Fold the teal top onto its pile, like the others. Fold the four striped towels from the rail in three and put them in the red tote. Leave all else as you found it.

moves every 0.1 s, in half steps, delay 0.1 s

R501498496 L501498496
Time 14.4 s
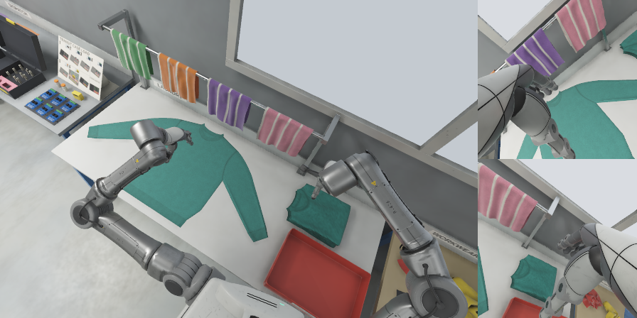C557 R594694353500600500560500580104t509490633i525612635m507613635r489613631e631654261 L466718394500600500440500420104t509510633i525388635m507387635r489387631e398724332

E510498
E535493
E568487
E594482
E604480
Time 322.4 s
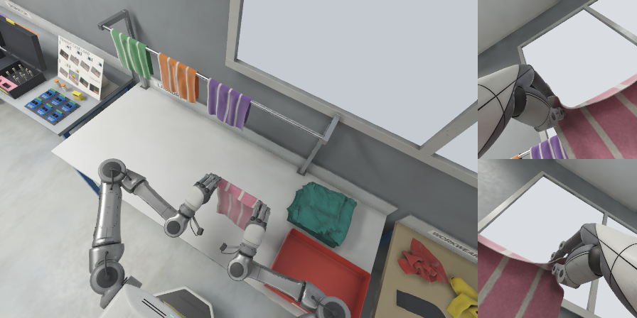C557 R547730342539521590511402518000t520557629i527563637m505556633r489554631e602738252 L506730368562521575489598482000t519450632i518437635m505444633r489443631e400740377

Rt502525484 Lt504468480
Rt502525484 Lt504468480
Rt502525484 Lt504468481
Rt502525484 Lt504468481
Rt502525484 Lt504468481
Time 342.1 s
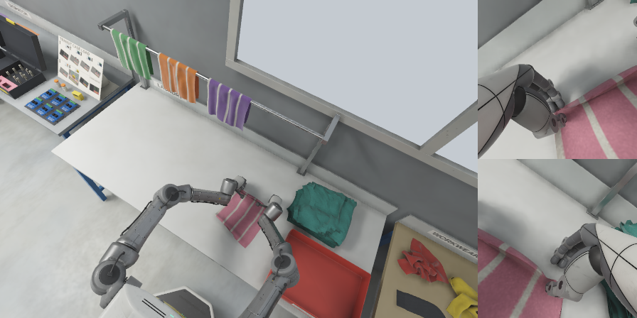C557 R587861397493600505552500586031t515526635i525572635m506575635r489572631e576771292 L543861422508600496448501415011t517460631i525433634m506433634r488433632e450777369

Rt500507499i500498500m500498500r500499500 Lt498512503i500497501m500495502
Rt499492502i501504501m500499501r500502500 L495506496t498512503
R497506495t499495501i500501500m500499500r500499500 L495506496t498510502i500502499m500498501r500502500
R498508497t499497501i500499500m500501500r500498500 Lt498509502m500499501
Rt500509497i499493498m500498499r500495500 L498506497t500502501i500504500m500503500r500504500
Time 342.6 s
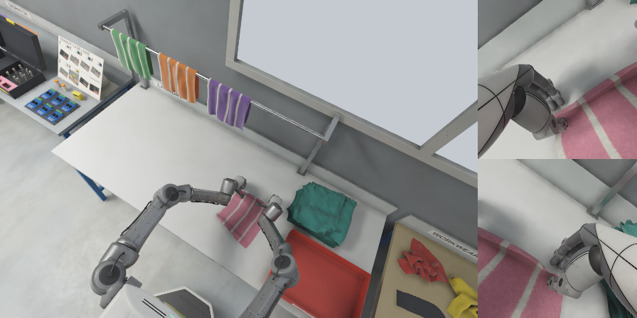C557 R587861397493600505552499586021t516535633i525570635m506572635r489572631e576772292 L543861422508600496448501415022t516466634i525429636m506429635r488428632e450776369

Rt502523492i498485496m500494498 Lt500497500i500502500m500501500r500505500
Rt504535483i498480492m500489496 L498506497t501483495i499509497m500505498
Rt503529485i498483493m500490497r500498500 L496504498t503469488i498516494m500509496r500504500
Rt501519491i498487495m500495499r500498500 Lt503471487i498516494m500509496
Rt500515493i498489496m500498500r500497500 Lt500487495i499508498m500505499r500502500
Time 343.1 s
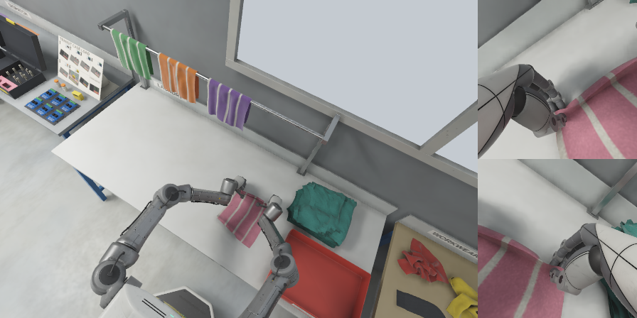C557 R587862397493600505552499586000t519548629i524562633m506564632r489566631e576772292 L543861422507600496448500415003t518455631i524438633m506433634r488434632e450776369

R496506493t500510497i499491498m500499501r500497500 L498502497t499494498i499506499m500502500r500502500
Rt499504499i500493498m500500501r500497500 Lt499498500i500504500m500501501
Rt499501500i500495499m500501501 Lt499501501i500503500r500503500
Rt499498501i500496499m500501501r500498500 L498506497t499503502i500501500m500500501
Rt498496502i500498500r500498500 Lt499504502r500502500
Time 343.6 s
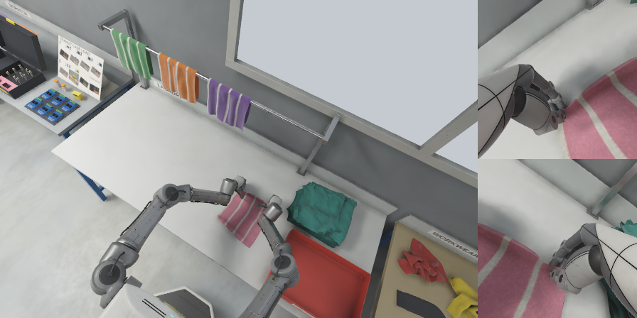C557 R587861397493600505552499586000t518547630i525562634m506564633r489562631e576772292 L543861422508600496448501415000t518453631i524438635m506436634r488438632e449777369

Rt498495502i500499500m500502501 L498506497t499505502
Rt498495502i500501500 Lt499505502i501500500m500499501r500501500
Rt499495502m500503502 Lt499506502
R497508495t499494502i500501501m500502502 L498508497
Rt498493502i500502501r500503500 Lt498507502i500499500r500498500
Ri500501501m500500502 Lm500498501r500497500
Rt499498501i500499500m500502501r500501500 Lt499499500i499503499m500500501r500500499
Rt500510497i499492497m500499500r500498500 L498506497t500490497i499508498m500502500r500502500
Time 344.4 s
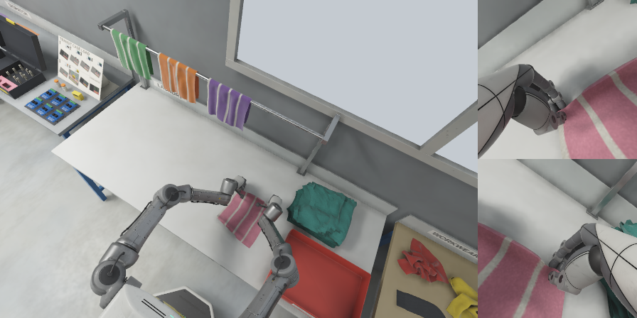C557 R587861397493600505552499586005t517542633i525563635m506564634r489563631e576772292 L543861422508600496448501415003t518456632i525436635m506437634r489438632e450777369

R497508495t502521491i498486494m500496498r500497500 Lt501482492i498513495m500505498
Rt502523489i498486494m500494498 Lt503472485i497518492m500509496
Rt504532481i497480490m500491496 Lt503470483i497519491m500510496r500501500
Rt504532482 Lt504469482i497520491
Rt504531482r500499500 Lt504469482m499510496
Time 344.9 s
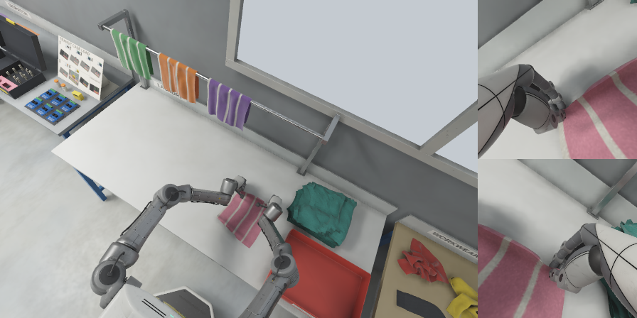C557 R587861397493600505552499586000t518548631i521562634m507561633r489560631e576772292 L543861422508600496448501415000t518453631i525438634m507437634r489441632e450777369

R498508497t503530483i502477490 Lt504468482i497521491m499511496r500501500
Rt504531483 Lt504468481i498522490
Rt504531483 Lt504468481m500511495r500501500
Rt503530482i498476489m499492497r500499500 Lt504468482i497523490r500501500
Rt503530482m499491497 Lt504468481m500510495
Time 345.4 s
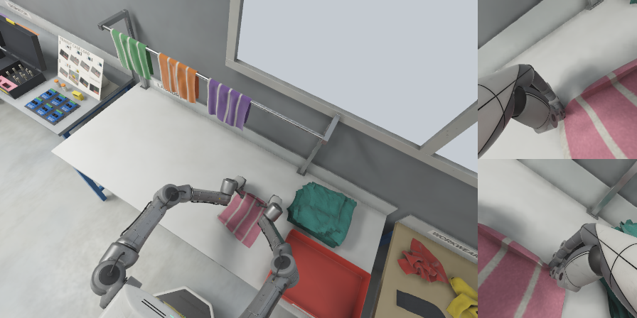C557 R587861397493600506552499586000t519550631i525562635m507562633r489559631e576772292 L543861422508600496448501415000t518451631i519437635m506439634r489442632e450777369

Rt503530482r500499500 Lt504469482i501524489
Rt504530482r500499500 Lt504469482i496524489m499512495r500501500
Rt504530482m500492496 Lt504469482
R497508495t504530482i498475489r500499500 L498506497t502476485i494519491r500502500
Rt503530482m500492496 Lt502477486m500503499
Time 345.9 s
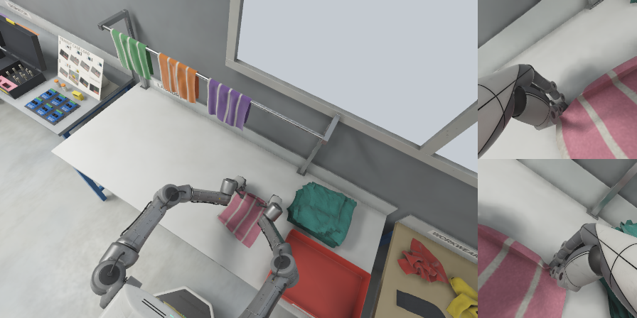C557 R587861398493600506552499586000t519551631i523562635m506560633r489558631e576772292 L543861422508600496448501415000t520442628i528442634m506448631r489443631e450777369

Rt503530482 Lt502476485
Rt503530482 Lt502476485i493521490m500502499r500501500
Rt504530482m499491496 Lt502476485i493522490m500502499
R495500491t504530482r500499500 L497496495t502476485
R493484488499502498500t504530482 L495480491502500499500t502476485m500502499r500501500
R492466486502502496500t504530482i498473487 L496462489503500498500t502476485i493524489
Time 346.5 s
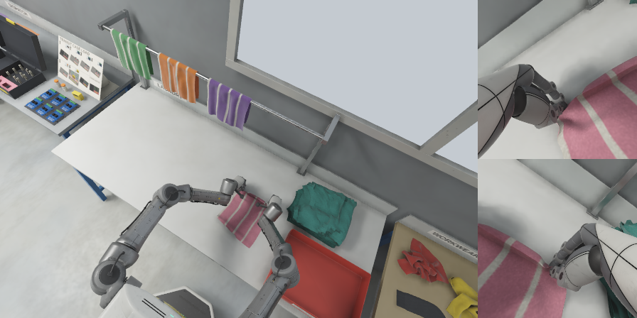C557 R587861397493600505552499585000t519551631i523562636m506560633r489557631e577772291 L543861422508600496448501415000t520441628i528439636m506450630r489445632e449777369

R490450483505502497500t504531482 L493448485505500497500t502476484i493525488m500502499
R487444475507500496500t504530482 L488440479507500496500t502476485r500501500
R483438468509500495500t504530482i497473487 L483438473510500494500t502476485m500502500
R482446471510500497500t504530482e529474471 L484446474510500494500t502476485e466476513
R488472484506500499500t504530482m500491496e512486488 L489472486t502476484i493526488e487486506
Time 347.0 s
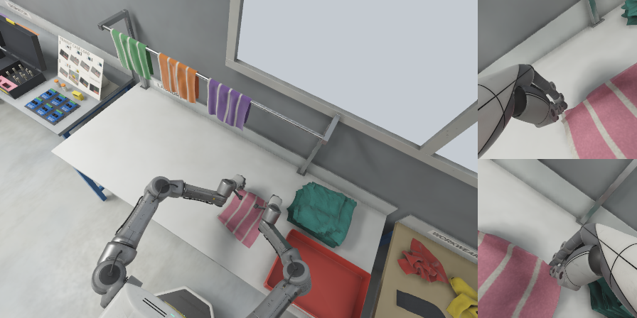C557 R584847392498599512553491584000t519551631i525562636m505560634r489556631e585764284 L541847417512599504448510415000t520441629i527438636m506451630r489446632e439770374

Rt503530482 Lt502475484i493527488m500502499r500498500e504498500
Rt503530482r500499500 Lt502475484
Rt503530482 Lt502479487i493524489m500501500
Rt503530482 Lt503487491i494519492m500498501
Rt503530482 Lt501495496i496514495m500496502
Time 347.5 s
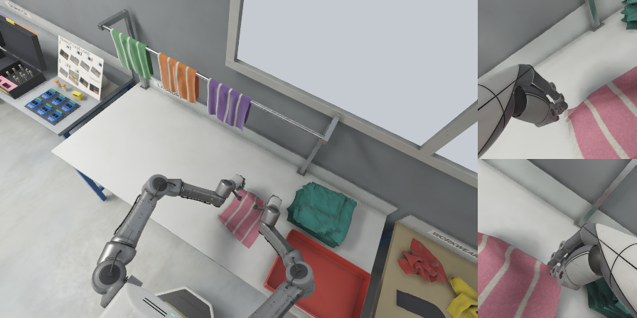C557 R583846391498599513553490584000t519552631i527562636m505560634r489555631e587762282 L540845417513599505448511415000t520441629i527438636m506452630r489445632e437767375

Rt503530482 Lt501498497i497512496m500496502
Rt503530482 L502500499t499504499i498507498m501494503r500498500
Rt503530482 L504500500501500502500t498513502i500501500m501492503r500496500
Rt503530482 L505500501500500504500t496521503i500493501m501488503r500491500
Rt503530481 L505500501t497517503i501494501m500491502r500495500
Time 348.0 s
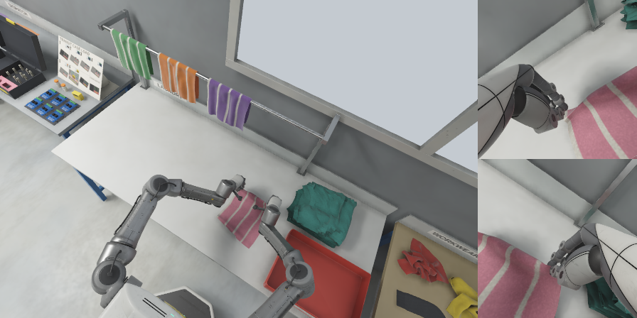C557 R583846391498599513553490584000t519552631i527562636m505560634r489555631e587762282 L541845417512599505448510415000t519450629i527440636m506444633r489442632e438768375

Rt503530481 L507500500500500504500t498513502i500492501m500492501r500494500
Rt503530481 L507500500t499505501i499496500r500496500
Rt503530481 L507500500502498503500t499506501i498495499m500493500r500493500
Rt503530481 L507500500502498503500t499503501i499498499m500496500r500496500
Rt503530481 L507500500500500504500t499505501i499495499m500494500r500494500
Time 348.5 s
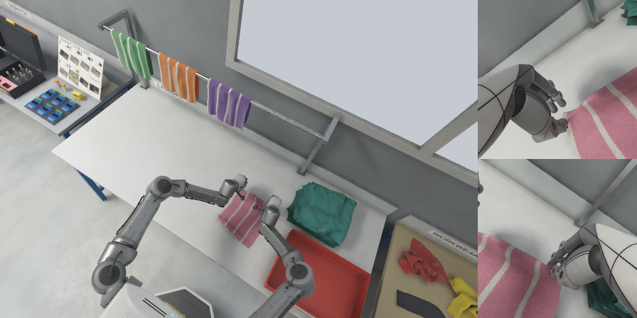C557 R583846391498599513553490584000t519552631i527562636m505560634r489555631e587762282 L543846418508600505448509415021t516469633i526431636m506432635r489432631e442767374

Rt503530481 L507500500500500504500t500502501i499497500r500497500
Rt503530481 L507502500t499504501i499494500m500494501r500494500
Rt503530481 L505502501502500503500t500502500i500498500m500497500r500497500
Rt503530481 L504502500t499504500i500496499m500495500r500495500
Rt503530481 L504502500501500502500t500501500i500500499m500499500r500499500
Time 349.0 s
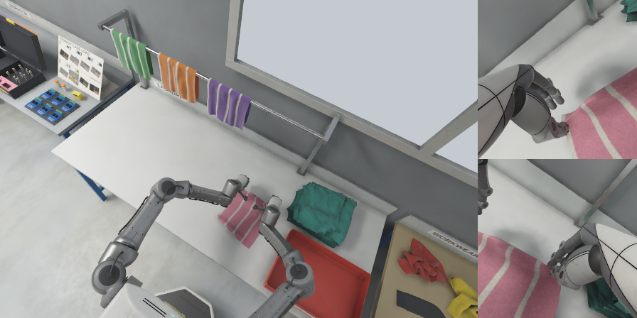C557 R583846391498599513553490584000t519552631i527562636m505560634r489555631e587762282 L545847418505600506448508415032t515473634i525425636m507425635r488425632e447768372

Rt503530481 L503504501t499504500i500496499m500496500r500496500
Rt503530481 L502506499501500502500t500502500i500498500m500498500
Rt503530481 L502508499t499505500i500494500m500495500r500494500
Rt503530481 L501514497t500502500i500498500m500498500r500498500
Rt503530481 L499520498t499505500i500495500m500496500r500496500
